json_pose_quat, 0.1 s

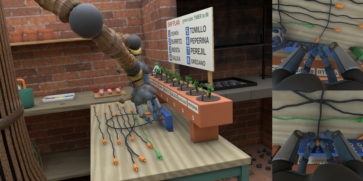R 654 -122 46, 28 1 -96, 67 72 20, 27, tips 0 -23 179, 24 0 179, 0 23 179, -23 1 179. L 643 78 144, 5 1 -100, -80 60 -4, 5, tips 0 12 177, 11 -2 179, -2 -12 178, -12 1 179. Base. Camera 402 -1271 434, 15 97 -20, 98 -17 -9
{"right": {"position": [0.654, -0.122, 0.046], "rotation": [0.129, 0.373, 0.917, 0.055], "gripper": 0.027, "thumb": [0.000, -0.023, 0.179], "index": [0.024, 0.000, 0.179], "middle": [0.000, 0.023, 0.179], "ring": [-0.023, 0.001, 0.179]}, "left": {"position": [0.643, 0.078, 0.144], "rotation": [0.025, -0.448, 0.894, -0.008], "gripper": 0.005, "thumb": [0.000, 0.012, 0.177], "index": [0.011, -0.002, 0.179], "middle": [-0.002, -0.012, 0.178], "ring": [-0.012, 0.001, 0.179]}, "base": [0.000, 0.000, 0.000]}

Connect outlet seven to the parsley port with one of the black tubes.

{"right": {"position": [0.646, -0.122, 0.067], "rotation": [0.115, 0.374, 0.919, 0.051], "gripper": 0.026, "index": [0.023, 0.000, 0.179], "ring": [-0.023, 0.000, 0.178]}, "left": {"position": [0.642, 0.078, 0.145], "gripper": 0.001, "thumb": [0.000, 0.010, 0.177], "index": [0.007, -0.003, 0.177], "middle": [-0.001, -0.008, 0.176], "ring": [-0.007, 0.001, 0.176]}, "base": [0.000, 0.000, 0.001]}
